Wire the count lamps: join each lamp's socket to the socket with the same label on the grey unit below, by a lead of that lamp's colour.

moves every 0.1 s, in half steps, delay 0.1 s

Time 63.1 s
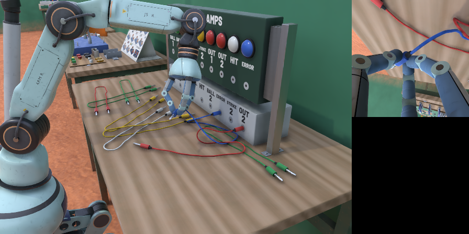C525 R500582441487591460598505480004t500479645i501501644m493501649e422520459

R519478498500428500500i464478455
R519478498500428500500t500535476i463478452m547476441
R519478498502426500500
R521478496502424500500t500532479i465479458m546478448
R521480496500426500500t500535476i463478452m548476441
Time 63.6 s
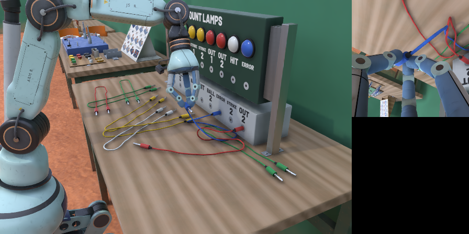C525 R506576441516591461588505548003t500479645i500501644m492500649e410514459

R521482496500426500500t500533478i464478456m547477445
R521482498502426498500t500534478
R521482498502426498500t500535476i463477452m548476441
R521484496500426500500t500532480i465479459m546477448
R523486497500424500500t500535476i463477452m548476441
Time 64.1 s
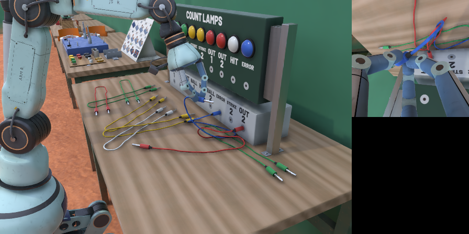C525 R512571440538591481536504593003t500480645i500501644m492501649e402511457

R525488497500424500500t500532480i465479459m546477448
R525488499500426498500i466479459m545478449
R522492501500434498500m546477448
R518496500500446500500t500535476i463477452m548476441
R518502502500462500500t500533478i464478456m547477445
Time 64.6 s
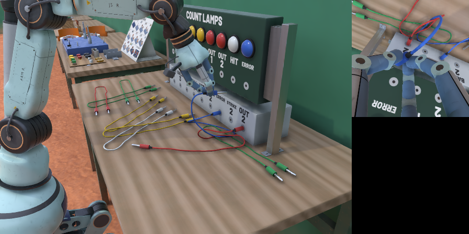C525 R519567441542590509469505595004t500479645i500501644m492501649e408513455

R516506503500478500500t500529483i468480465m543479455
Rt500525486i471482470m540481461
R502502500
hold
Rt500526486
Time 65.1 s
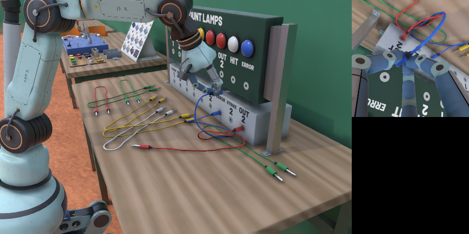C525 R522568441539590516452505587004t500479645i500501644m492501649e413515452

R504500503
R516498510500496498500
R529498518500492498500
R540498523500490500500
R544498526500492500500
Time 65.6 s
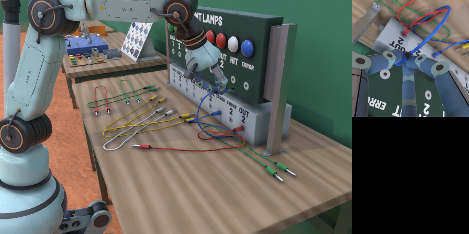C525 R526568444539590518448506586004t500479645i500501644m492501649e416516452

R538500522
R531500517500498498500
R526504514
R522506513
R516502510
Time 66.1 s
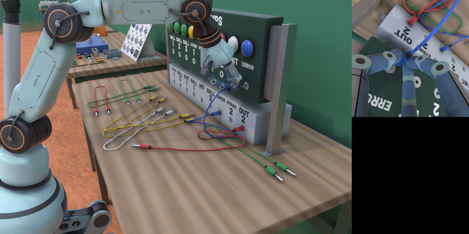C525 R536568449539590519446506584004t500479645i500501644m492501649e426521451

R513498507t500528484i469481467m542480458
R507500504t500531480i467480461m545478451
Rt500534477i464478455m547477444
Rt500535476i463478452m548477441
hold
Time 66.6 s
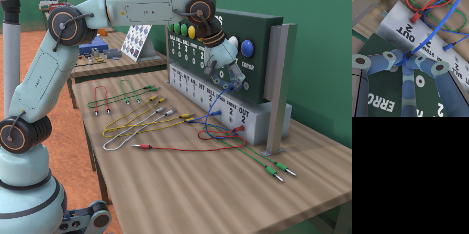C525 R538568450539590519446506584004t500480645i500501644m492500649e428523451

hold
R509500504
R515500507
R517500508
R513500505
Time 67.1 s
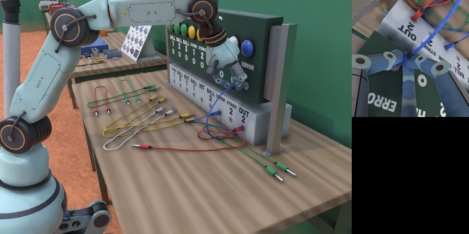C525 R539568451539590519446506584003t500480644i500502644m492501649e430524451

hold
hold
R505502503
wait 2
R511502506
R515502507
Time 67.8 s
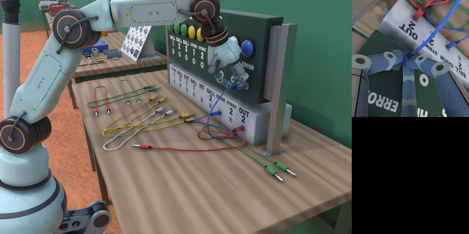C525 R540568451539590519446506584003t500480644i500502644m493501649e431525450

R513502507
hold
hold
R511502506
R516502510
hold
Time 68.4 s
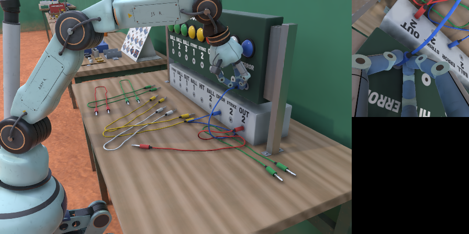C525 R542568452539590519446506584003t500480644i500502644m493501649e433527450

R511502506i463477452m547476441
Rt500527484i465478458m545478448
Rt500524487i468480464m543479455
Rt500517492i475484477m534484471
R505508503t500506497i490494493m513494492
R502508502t500499500i501500500m500501500
R498508500t500497500i503502500m498502500
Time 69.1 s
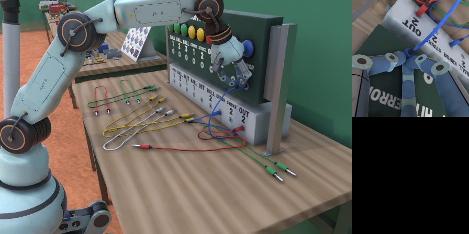C525 R543567452539590519446506584001t500484642i501502645m492500649e434527450

R494506499t500495500i504503500m497503499
R485498493t500487503i517509502m486511497
R470484488t500483504i516508502m486512497
R446464485t500487503i514507501m491509498
R428454491500498500500t500498502i508503501m497504500
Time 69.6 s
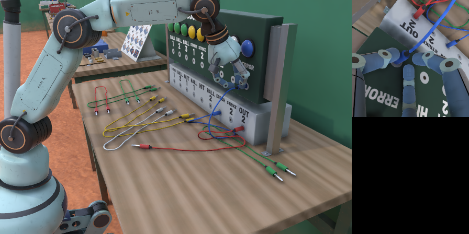C525 R539566451539590519446506584027t500471645i512508646m482508647e430524450

R422466522500492502500t500506500
R422488551500490502500t500510500m501500500
R422508568500490502500t500509500
R424522570500490502500
R428534571500490502500
